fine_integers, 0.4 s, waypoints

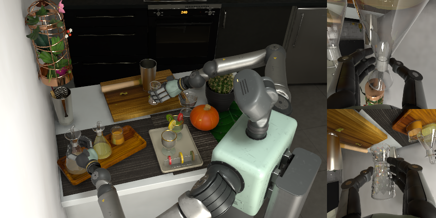R 647 -264 219, 81 25 -54, -28 96 2, 32, tips 0 -25 145, 23 21 146, 0 25 147, -23 22 146. L 766 159 151, 94 -35 -6, 35 94 0, 29, tips 0 26 144, 23 -26 146, 0 -21 146, -23 -22 146. Base. Camera -203 923 1403, 42 -62 -66, -82 -57 2
64672,-26429,21900,-2966,21229,1865,3229,0,-2515,14494,2303,2077,14572,0,2484,14693,-2303,2196,14630,76621,15943,15125,2886,16091,-2757,2923,0,2600,14439,2303,-2629,14599,0,-2093,14624,-2303,-2244,14633,0,0,0

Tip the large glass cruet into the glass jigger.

64643,-26437,21939,-2967,21225,1861,1723,0,-1023,14052,2303,1323,14341,0,1504,14415,-2303,1455,14395,76625,15709,19847,3096,15956,-2596,1424,0,658,13799,2303,-1591,14368,0,-1044,14302,-2303,-1141,14303,-2,2,1
